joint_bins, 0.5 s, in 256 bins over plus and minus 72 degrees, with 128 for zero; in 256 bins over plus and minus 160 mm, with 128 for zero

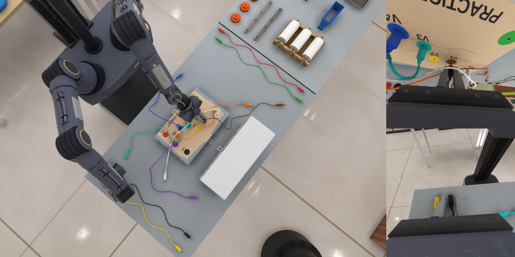R joints 19 61 -14 67 -22 93 -12, 378 -414 883, -77 1 -64, 1 100 0, 22. L joints -44 61 -31 96 -81 14 113, 601 46 933, 64 10 -76, -16 99 0, 11. Torso joints 576. Base. Camera 717 -156 2131, -10 12 -99, 78 62 -1

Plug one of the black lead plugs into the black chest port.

129 130 128 126 128 128 128 0 125 135 122 127 119 122 143 0 128 128 128 128
